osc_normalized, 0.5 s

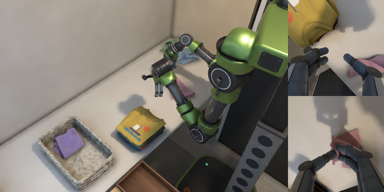R 578 -141 933, 9 12 -99, -65 -75 -15, 0, tips 0 -7 142, 12 8 144, -12 8 144. L 463 116 1012, 0 -1 -100, 72 -69 1, 34, tips 0 26 145, 12 -25 147, -12 -25 146. Base. Camera -140 978 2050, 44 -54 -72, -77 -64 1

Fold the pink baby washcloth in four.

[0.361, 0.010, -0.243, 0.066, -0.085, -0.202, 1.00, 0.000, 0.000, 0.000, 0.000, 0.000, 0.000, 0.000, 0.000, 0.000, 0.000, 0.000, 0.000, 0.000, 0.000, 0.000, 0.46, 0.000, 0.000, 0.000, 0.000, 0.000, 0.000, 0.000, 0.000, 0.000, 0.000, 0.000, 0.000]
